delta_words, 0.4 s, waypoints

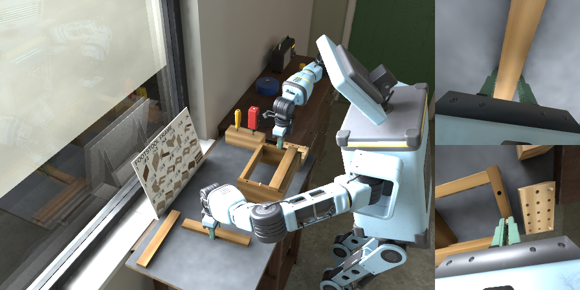R 246 1104 1371, 0 100 0, 45 1 89, 6. L -53 1217 980, 1 100 0, -37 0 -93, 41. Base. Camera 2078, -2 62 78, 100 4 0

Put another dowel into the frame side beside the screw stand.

R down 16 tipaway 0 close 6 L left 1 close 10 B500500500
